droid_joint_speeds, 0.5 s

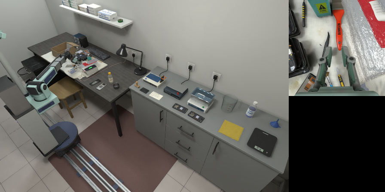R joints -33 88 106 103 -29 -67 -123, 735 321 795, 54 -18 -82, -31 -95 0, 25. Torso joints 520. Base. Camera -276 -1755 2153, 53 49 -69, 65 -76 -4

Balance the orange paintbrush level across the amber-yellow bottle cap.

[0.08, -0.03, 0.015, 0.015, 0.02, 0.06, -0.06, 0.74, 0.000, 0.000, 0.000, 0.000]
